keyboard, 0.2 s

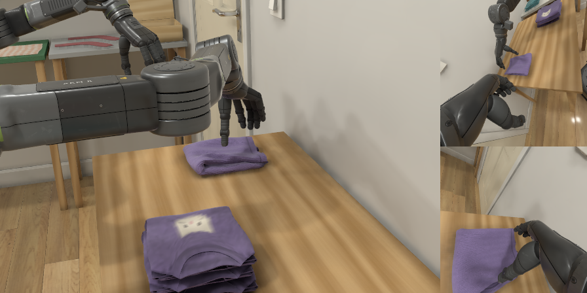R 15 425 1157, 0 100 -1, 42 0 91, 96, tips 15 -12 123, 21 106 124, 4 106 125, -13 107 122, -28 104 102. L -214 327 1333, 0 100 -1, -81 0 59, 60, tips 15 -9 124, 21 -84 126, 4 -84 125, -12 -84 122, -27 -87 109. Base. Camera 489, -2 37 93, 100 5 0

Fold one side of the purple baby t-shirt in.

R> a5 s2 e7 L> x1
